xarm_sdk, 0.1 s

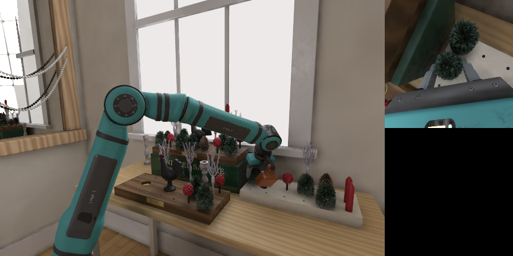R 744 -354 84, 35 35 -87, 71 -71 0, 57. Camera -162 -694 445, 78 60 -15, 61 -79 -2
arm.set_servo_cartesian([743.9, -354.4, 83.6, 179.8, -29.8, 45.2])
arm.set_gripper_position(440)

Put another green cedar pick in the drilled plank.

arm.set_servo_cartesian([743.8, -354.3, 86.3, 180.1, -29.8, 45.1])
arm.set_gripper_position(404)
